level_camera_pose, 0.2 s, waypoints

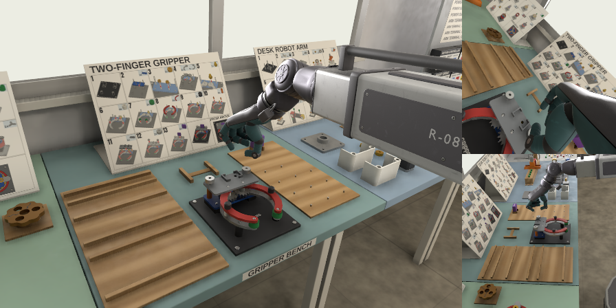R 39 391 721, 0 100 1, -82 -1 58, 13, tips 17 25 104, 17 71 105, 7 36 86, -8 31 78, -18 32 70. Base. Camera 510, 2 48 88, 100 -5 0
R510598430500600501418499558013t500500500i500500500m500500500r500500500l500500500 B500500500

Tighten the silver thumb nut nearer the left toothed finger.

R507598429500600500407500537014t499500500r500500499l501500500
